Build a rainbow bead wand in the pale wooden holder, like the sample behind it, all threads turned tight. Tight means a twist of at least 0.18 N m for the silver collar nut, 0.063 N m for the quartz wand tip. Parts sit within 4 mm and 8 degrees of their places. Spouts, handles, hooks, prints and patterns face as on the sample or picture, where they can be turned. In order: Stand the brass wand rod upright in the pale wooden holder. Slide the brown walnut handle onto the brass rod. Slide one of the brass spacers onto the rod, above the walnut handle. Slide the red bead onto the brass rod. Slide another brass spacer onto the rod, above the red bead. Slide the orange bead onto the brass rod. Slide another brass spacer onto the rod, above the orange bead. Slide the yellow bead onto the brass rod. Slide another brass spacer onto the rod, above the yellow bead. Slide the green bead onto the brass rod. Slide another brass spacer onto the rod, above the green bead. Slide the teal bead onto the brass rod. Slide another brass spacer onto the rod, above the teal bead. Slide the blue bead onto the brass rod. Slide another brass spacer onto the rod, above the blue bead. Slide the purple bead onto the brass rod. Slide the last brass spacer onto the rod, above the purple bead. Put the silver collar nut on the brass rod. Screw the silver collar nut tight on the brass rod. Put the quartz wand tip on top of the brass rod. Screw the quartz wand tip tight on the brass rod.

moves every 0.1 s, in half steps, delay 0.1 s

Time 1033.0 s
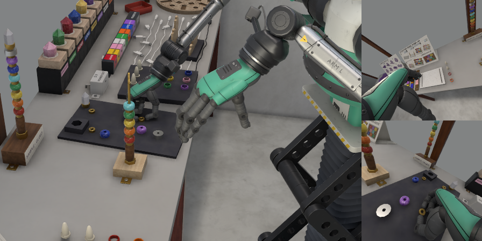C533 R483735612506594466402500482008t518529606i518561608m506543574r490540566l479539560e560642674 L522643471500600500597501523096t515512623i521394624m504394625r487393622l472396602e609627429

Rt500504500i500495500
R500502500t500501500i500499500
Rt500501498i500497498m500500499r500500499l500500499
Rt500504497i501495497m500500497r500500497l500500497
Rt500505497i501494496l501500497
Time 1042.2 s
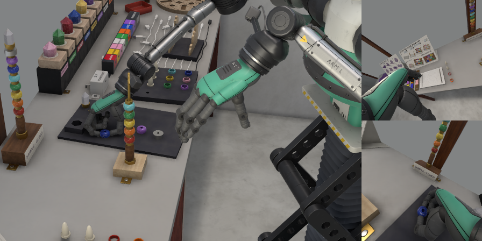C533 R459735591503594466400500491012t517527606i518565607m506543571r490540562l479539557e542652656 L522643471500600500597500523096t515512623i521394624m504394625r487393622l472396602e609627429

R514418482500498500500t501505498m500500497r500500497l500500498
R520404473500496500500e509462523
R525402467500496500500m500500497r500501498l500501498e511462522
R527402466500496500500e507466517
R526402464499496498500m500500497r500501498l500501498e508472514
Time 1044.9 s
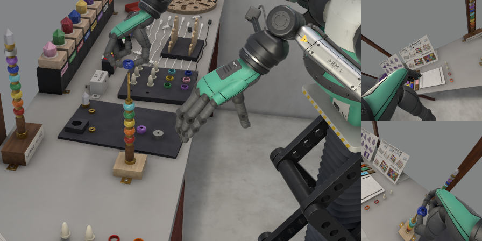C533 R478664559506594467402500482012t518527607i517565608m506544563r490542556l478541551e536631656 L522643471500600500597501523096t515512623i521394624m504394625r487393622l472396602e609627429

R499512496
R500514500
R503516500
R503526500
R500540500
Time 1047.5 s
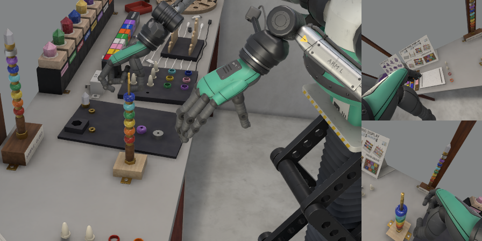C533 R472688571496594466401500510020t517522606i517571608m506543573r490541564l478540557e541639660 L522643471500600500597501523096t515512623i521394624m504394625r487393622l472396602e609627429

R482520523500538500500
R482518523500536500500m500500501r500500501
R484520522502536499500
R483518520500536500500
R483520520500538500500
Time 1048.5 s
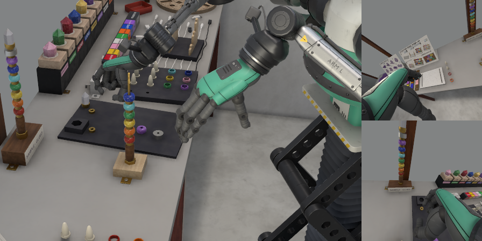C533 R462699583476594475428500570020t517522606i517571608m506543574r490540566l478540559e534645649 L522643471500600500597501523096t515512623i521394624m504394625r487393622l472396602e609627429

R483518520500536500500
R483520520500536500500
R481520521500538500500
R480520520500538500500
R480518520500536500500
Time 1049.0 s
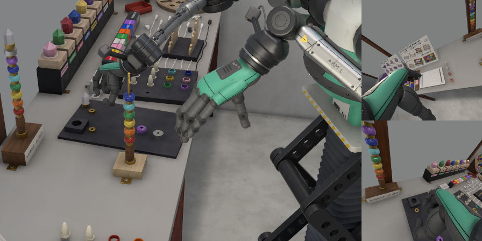C533 R456704588469594484455501590020t517522606i517571608m506543574r490540566l478540559e530648641 L522642471500600500597501523096t515512623i521394624m504394625r487393622l472396602e609627429

R481520519500536500500
R483520520500538500500
R484522519500538500500
R483526517501536502500
R483538515501528502500e489510458
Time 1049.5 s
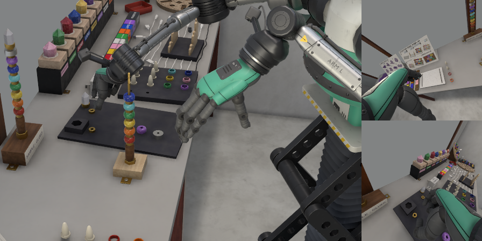C533 R452710594466594495487501599020t517522606i517571608m506543574r490540566l478540559e527652631 L522643471500600500597501523096t515512623i521394624m504394625r487393622l472396602e609627429

R486550515500520500500
R491568511500510500500
R496580505
R500568500
R500546500500500500500
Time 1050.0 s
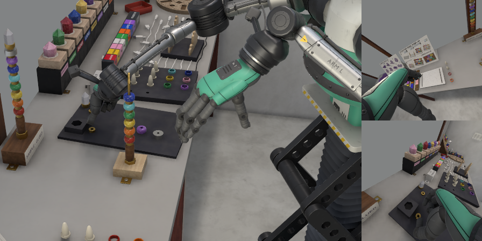C533 R449726596466594500500500600020t517522606i517571608m506543574r490540566l478540559e528658623 L522643471500600500597501523096t515512623i521394624m504394625r487393622l472396602e609627429

R502522499
R500506500
R500500500
R500500500
hold
hold
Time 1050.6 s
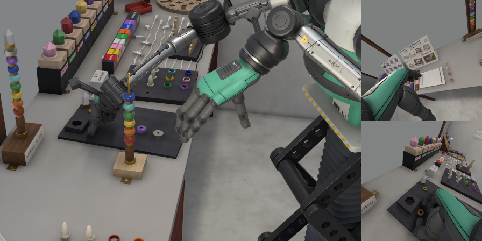C533 R449731596466594500500500600020t517522606i517571608m506543574r490540566l478540559e528659621 L522643471500600500597501523096t515512623i521394624m504394625r487393622l472396602e609627429

hold
R501510504t500505501i500495500
R499520508
R500524507t501504500i501495500
R501518504t501502500i501495500
Rt501502500i501495500
Rt500502500i500495500
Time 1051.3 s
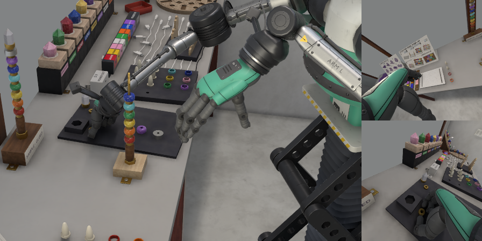C533 R449735597466594500500500600012t517527607i518565608m506543574r490540566l478540559e529661620 L522643471500600500597501523096t515512623i521394624m504394625r487393622l472396602e609627429

R500500500t500503500i500495500
Rt500504500i500495500
Rt500504500i501495500
Rt500501499i500498499
Rt500503497i501496497m500500498r500500498l501500499
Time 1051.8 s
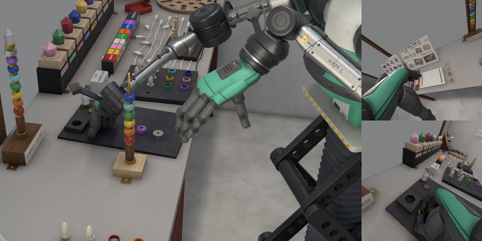C533 R449735598466594500500500600006t517530607i518559609m506543574r490540566l478540559e529661620 L522643471500600500597501523096t515512623i521394624m504394625r487393622l472396602e609627429

Rm500500497r500500497l501500498
Rt500505498i501494498m500500497l501500497
R500498500i501493497m500500497r500500497
R501484502m500500497r500500497l500500498
R500468500500496500500i501494497m500500497l500500498
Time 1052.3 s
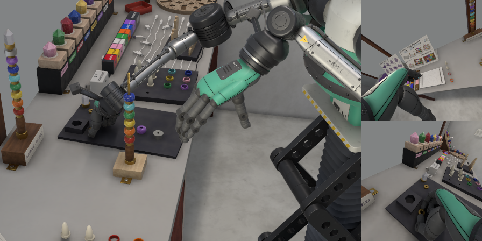C533 R449735597466594500500500600006t517531607i518560609m507543570r490540562l479540556e529661620 L522643471500600500597501523096t515512623i521394624m504394625r487393622l472396602e609627429

R503452498500482500500t501503498i501495498m500500497r500501497l500500498e496474545
R509446491500470500500m500500497r500501498l500501498
R516446488500464500500t500503498m500501498r500501499
R519448481500462500500i501494497r500501499
R519450479500462500500t500504497i501494497m500501499
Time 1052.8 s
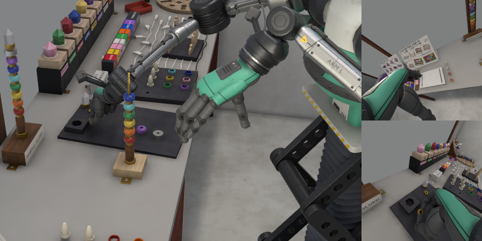C533 R450724596466594494482500598005t518531607i518559609m507544566r490541559l479541553e529655631 L522643471500600500597501523096t515512623i521394624m504394625r487393622l472396602e609627429

R521450477500462500500t500503498m500500498r500501498l500501499
R521450477500462500500t500502498i501496498m500500499r500500499
R521450477500462500500m500500501r500500501l501500500
R522450479500462500500l501499501e514470539
R522450479500462500500
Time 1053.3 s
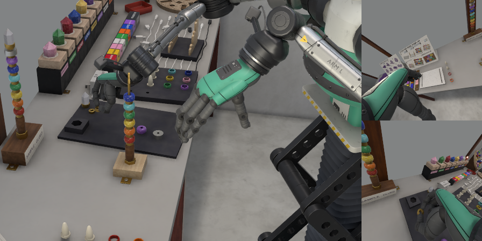C533 R456711590470594483450500587005t518531607i518559609m507544565r490542558l478541552e532650644 L522643471500600500597500523096t515512623i521394624m504394625r487393622l472396602e609627429

R519450479500462500500
R521450477500462500500
R519448479500462500500
R521450477500462500500
R521450477500462500500
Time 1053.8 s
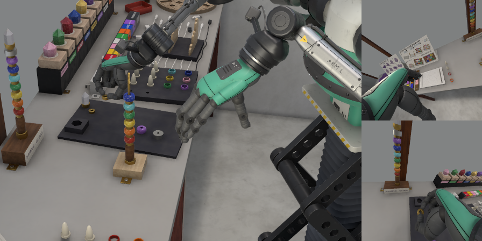C533 R462697583478594474422500562005t518532607i519559609m507545566r490542559l479541553e537642654 L522643471500600500597500523096t515512623i521394624m504394625r487393622l472396602e609627429

R521450477500462500500
R519450479499462498500
R518450477499462498500
R518450477500462500500e513476518
R519450479500462500500e512474516
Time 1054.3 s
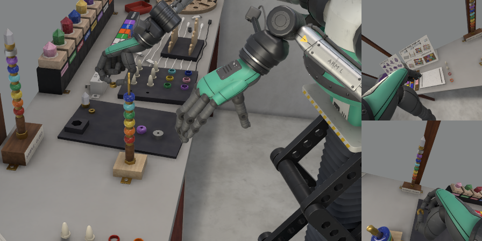C533 R468684577489594468405500532005t518532607i519559609m507545566r490542559l479541553e541637660 L522643471500600500597501523096t515512623i521394624m504394625r487393622l472396602e609627429

R521448477500462500500
R521450477500462500500
R519450476500462500500
R518452474500462500500
R518454467500466500500
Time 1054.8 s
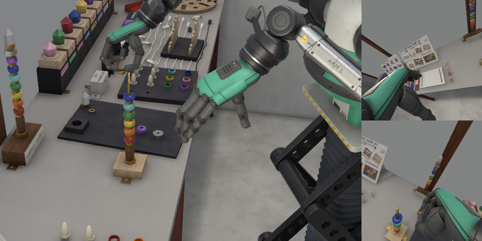C533 R473672572499594466400500502005t518532607i519559609m507545566r490542559l479541553e542633662 L522643471500600500597501523096t515512623i521394624m504394625r487393622l472396602e609627429

R518458460499472498500
R514470458499484498500
R510482463
R505494476
R503496490
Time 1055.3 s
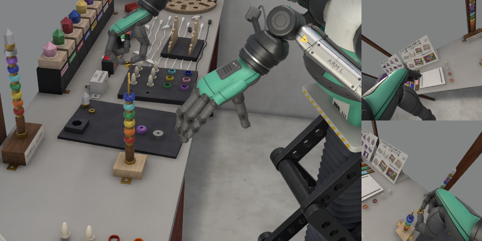C533 R478663562506594466402500482005t518532607i519559609m507545566r490542559l479541553e538631658 L522643471500600500597501523096t515512623i521394624m504394625r487393622l472396602e609627429

hold
hold
hold
hold
hold
hold
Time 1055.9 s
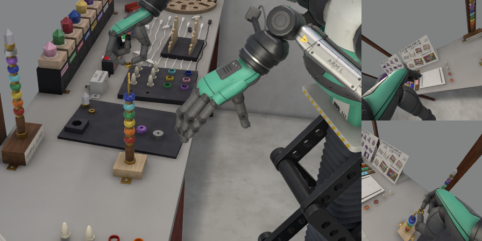C533 R478663561506594466402500482005t518532607i519559609m507545566r490542559l479541553e538631658 L522643471500600500597501523096t515512623i521394624m504394625r487393622l472396602e609627429

R500500500
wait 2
R500500493
R501500487
R502502486
R502504489
R500506493
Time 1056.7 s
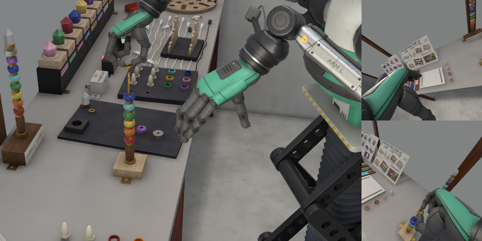C533 R478663559506594466402500482005t518532607i519559609m507545566r490542559l479541553e537632656 L522643471500600500597501523096t515512623i521394624m504394625r487393622l472396602e609627429

R499510498
R500514500
R500516500
R500522500
R500532500e502504503
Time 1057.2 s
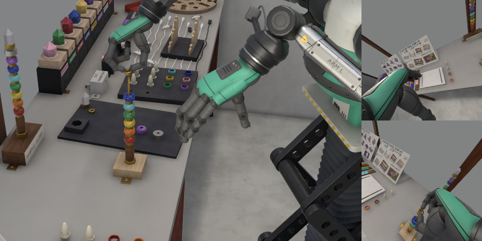C533 R478666558506594466402500482005t518532607i519559609m507545566r490542559l479541553e537633656 L522643471500600500597501523096t515512623i521394624m504394625r487393622l472396602e609627429

R500548500e504506505
R500558500
R500550500
R501534502
R501516502
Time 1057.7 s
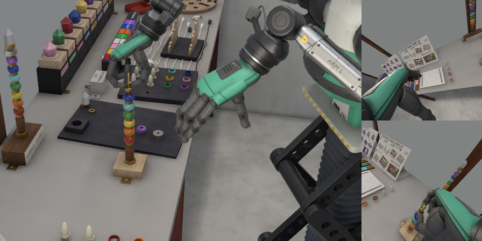C533 R478678558506594466402500482005t518532607i519559609m507545566r490542559l479541553e537635656 L522643471500600500597501523096t515512623i521394624m504394625r487393622l472396602e609627429

hold
R500500500
hold
hold
hold
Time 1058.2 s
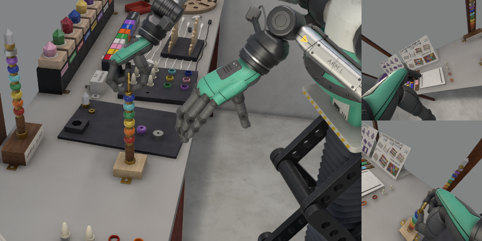C533 R478680558506594466402500482005t518532607i519559609m507545566r490542559l479541553e537636656 L522643471500600500597501523096t515512623i521394624m504394625r487393622l472396602e609627429

hold
Rt500501500i500497499
R500498500t501500500i500499500
R500498503t500499500i500501500
R499498508t500498500i500502500
R497498522t500497500i500503500
R496502538t499494500i499508500m500499503r500500502l500500502
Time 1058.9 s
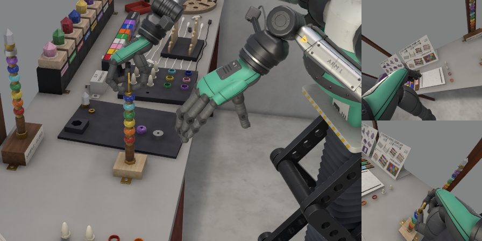C533 R478680559506594466402500482007t518530607i518560609m507545566r490542559l479541553e538636657 L522643471500600500597501523096t515512623i521394624m504394625r487393622l472396602e609627429

R500528554t498490500i498512499m500499505r500498503
R506556565t498491501i498511499m500500506r500498504
R511584566t499496499m500500505r500498503l500500502
R514594559t500499499r500500502
R517600554r500500502
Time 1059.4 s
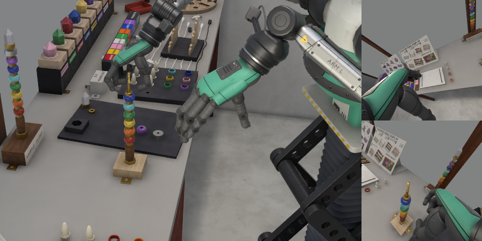C533 R478690573506594466402500482024t516520607i516573608m507544572r490540563l479540556e546637665 L522643471500600500597501523096t515512623i521394624m504394625r487393622l472396602e609627429

R517600554l500500502
R517600554r500500502
R516600555
R517596557l500499502e516508508
R517588557
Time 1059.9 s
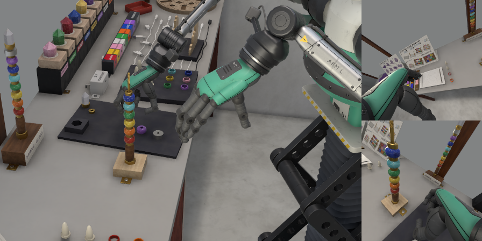C533 R482716587506594466402500482024t517520606i516574608m507544574r490540566l478540558e554642670 L522643471500600500597501523096t515512623i521394624m504394625r487393622l472396602e609627429

R515562548
R513536535
R507514520
R501506509
hold
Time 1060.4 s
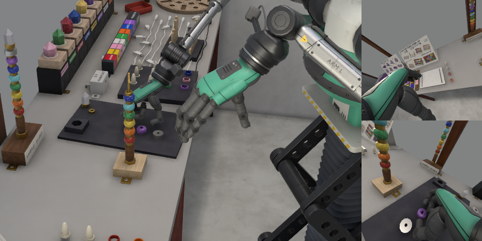C533 R485730598506594466402500482024t517520606i516574608m507544574r490540566l478539560e557643672 L522642471500600500597501523096t515512623i521394624m504394625r487393622l472396602e609627429

hold
hold
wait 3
R497512500t500502500i500497500
R492524499t500504500i500495500
R494528499
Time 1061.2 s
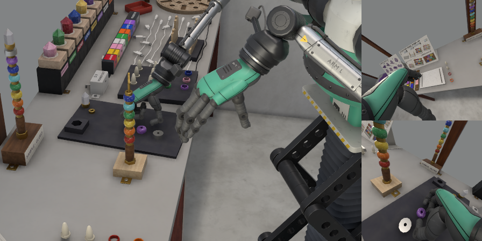C533 R485731598506594466402500482024t517520606i516573608m507544574r490540566l478539560e557643671 L522643471500600500597501523096t515512623i521394624m504394625r487393622l472396602e609627429

R496520501t501504500i501495500
R498510501501500502500i501495500
Rt500502500i500495500
Rt500502500i500495500
Rt500503500i501495500
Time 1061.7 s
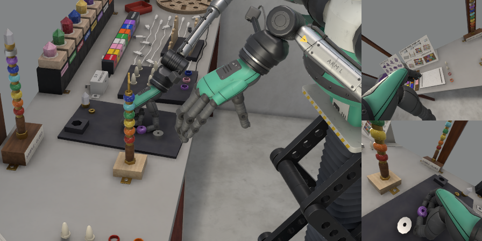C533 R484736598506594466402500482014t517525606i518565608m507544574r490540566l478539560e555645670 L522643471500600500597501523096t515512623i521394624m504394625r487393622l472396602e609627429

R500500500t500500499i500499499
Rt500502499i501498498m500500499r500501499l501500499
Rt500505498i501495497m500500497r500500497l501500497
R500498500
R500484500t501506498i501493498m500500497r500500497l501500497
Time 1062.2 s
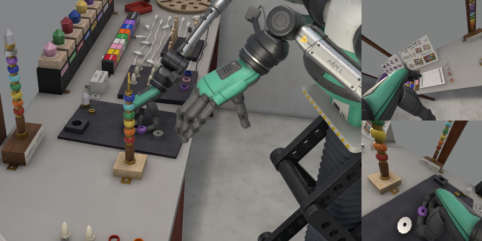C533 R484736598506594466402500482012t517527606i518563607m507544572r490540565l479539559e555645670 L522643471500600500597501523096t515512623i521394624m504394625r487393622l472396602e609627429

R500466497m500500497r500500497l500500498
R497440490t500505498m500500497l500500498
R495418479m500500497r500500497l500500498
R491404467
R489402458m500500497r499500497l500501498
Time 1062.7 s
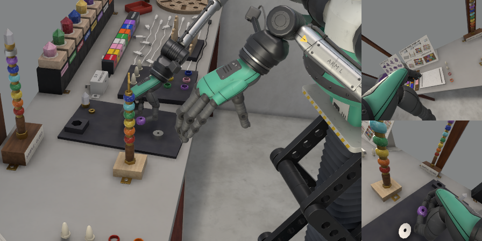C533 R483725596505594466402499483010t518528606i518564608m507544568r491540560l479540555e557641672 L522643471500600500597501523096t515512623i521394624m504394625r487393622l472396602e609627429

R490402455
R488402457m500500497r500501498l500501498
R487402455e477478489
R489402454e476482488
R489400454m500501499r499501499l500501499e474486484
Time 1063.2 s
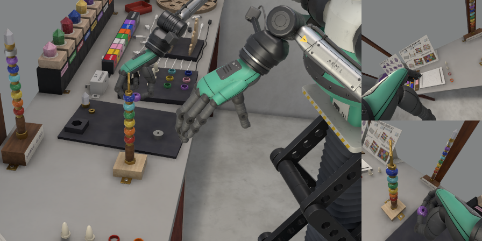C533 R480699585506594466402500482010t518529606i518564608m507544564r490540557l478541552e554637671 L522643471500600500597501523096t515512623i521394624m504394625r487393622l472396602e609627429

R490402455e471488481
R487402455e466484478
R489404454i501492496r500502499e463482473
R492414449e459482468
R494430445e457484462
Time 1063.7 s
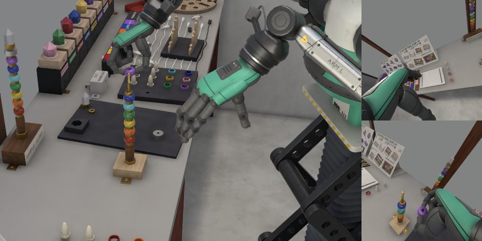C533 R478674573506594466402500482011t518529606i518564608m507545563r490542556l478542551e546633665 L522643471500600500597500523096t515512623i521394624m504394625r487393622l472396602e609627429

R501456450e465490466
R503476460e476494478
R503492480
R501498494
R499496498
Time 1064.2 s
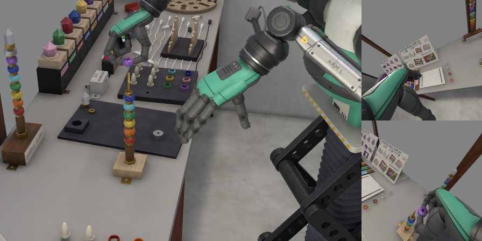C533 R478664562506594467402500482011t518529606i518564608m507545563r490543556l478542551e538630658 L522643471500600500597500523096t515512623i521394624m504394625r487393622l472396602e609627429

hold
hold
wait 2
R501500492
R504500482
R505502476
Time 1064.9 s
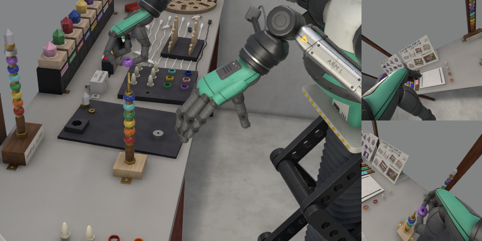C533 R478664561506594466402500482011t518529606i518564608m507545563r490543556l478542551e537630657 L522643471500600500597501523096t515512623i521394624m504394625r487393622l472396602e609627429

R505504479
R502508489
R500512497
R500514500
R500516500
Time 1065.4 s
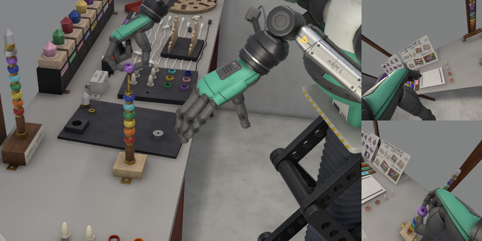C533 R478666557506594467402500482011t518529606i518564608m507545563r490543556l478542551e536631655 L522643471500600500597501523096t515512623i521394624m504394625r487393622l472396602e609627429

R502520499
R502528499
R501540502
R501550502
R500542500
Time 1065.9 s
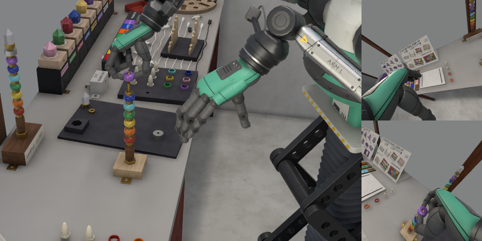C533 R479673557506594467402500482011t518529606i518564608m507545563r490543556l478542551e537634656 L522643471500600500597501523096t515512623i521394624m504394625r487393622l472396602e609627429

R500528500
R500512500
hold
R500500500
hold
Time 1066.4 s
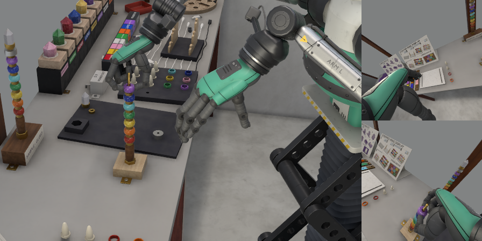C533 R478679557506594466402500482011t518529606i518564608m507545563r490543556l478542551e537636656 L522643471500600500597501523096t515512623i521394624m504394625r487393622l472396602e609627429

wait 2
Rt500502499i501496498
R500498500t499500500i500499500
R501496504t500499500i500501500
R500496510t500498500i500501500
R497498522t500497500i500502499
R493500538500502500500t500497500i500502499
R488508551500510500500t499495500i499506500m500499504r500499504l501498502e523492525
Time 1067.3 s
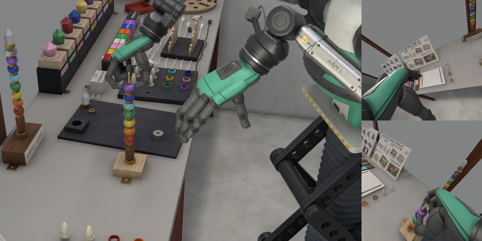C533 R478678559506594467402500482014t518526607i517566608m507545563r490543556l478542551e538636657 L522643471500600500597501523096t515512623i521394624m504394625r487393622l472396602e609627429

R484518556500520500500t499497500i499505500m500498507r500499503l501498503
R482528550500530500500m500498507r500498506l500498506
R482536543499536498500m500500506r500499504
R480538540500540500500m500501505l500499503
R480538540500540500500r500500502l501500502
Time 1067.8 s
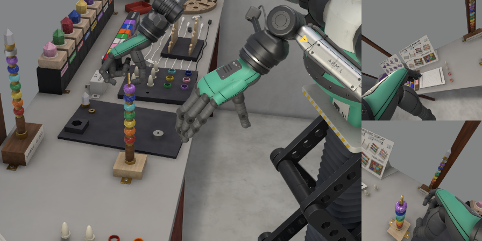C533 R474684572499594466400500502020t517522607i517572608m507543571r490541562l478539557e543636662 L522643471500600500597501523096t515512623i521394624m504394625r487393622l472396602e609627429

R481538539500538500500r500500502l501500502
R481538539500538500500r500500502
R481538539500540500500r500500502
R481538539500540500500i500499500
R480538537500538500500
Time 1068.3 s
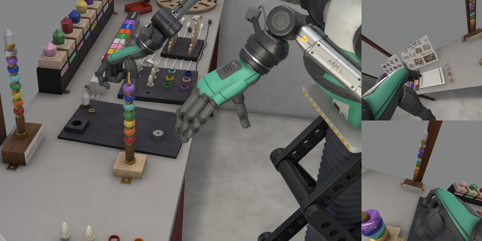C533 R467695583486594468408500540021t517522607i517572608m507544574r490541565l479539559e542641661 L522643471500600500597501523096t515512623i521394624m504394625r487393622l472396602e609627429

R480538537501538502500e488512484
R481538539503540500500e485508483
R481536539500540500500
R480538537500538500500
R480536537500538500500
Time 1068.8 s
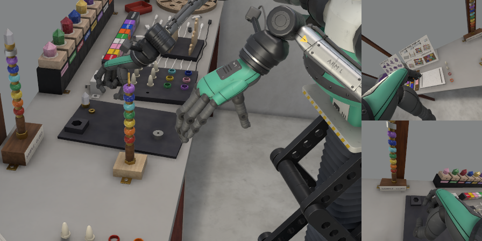C533 R462704592477594474425500566020t517522607i517571608m507544574r490541565l479539559e540643657 L522643471500600500597500523096t515512623i521394624m504394625r487393622l472396602e609627429

R480536537500540500500
R480538537500540500500
R480538537500538500500
R481538539502538499500
R480536537500538500500
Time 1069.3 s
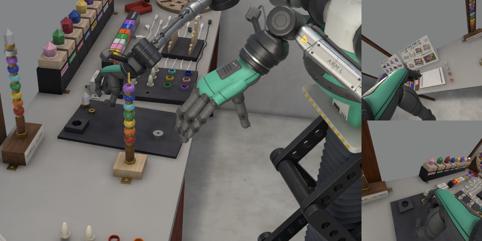C533 R456713602470594483452500588020t517522607i517571608m507544574r490541565l479539559e536648651 L522643471500600500597501523096t515512623i521394624m504394625r487393622l472396602e609627429

R480538537500540500500
R480538537500540500500e482514461
R478536538500538500500
R477534539500534500500
R480536540500530500500
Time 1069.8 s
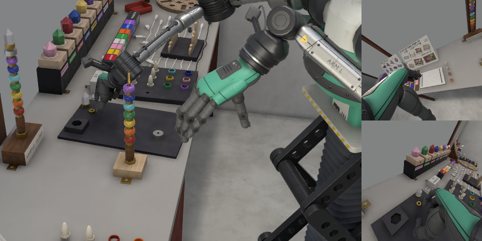C533 R450723612466594495485500599020t517522607i517571608m507544574r490541565l479539559e532653642 L522642471500600500597501523096t515512623i521394624m504394625r487393622l472396602e609627429

R480530537501518502500
R484524532
R490514520500502500500
R496504508500500500500
hold
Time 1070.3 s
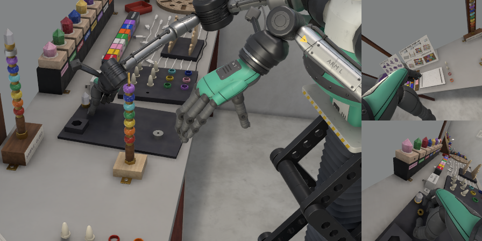C533 R446731621466594500500500600020t517522607i517571608m507544574r490541565l479539559e531656636 L522643471500600500597501523096t515512623i521394624m504394625r487393622l472396602e609627429

hold
hold
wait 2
R501510504t501505500i501495500
R500522507
R502524506i500495500
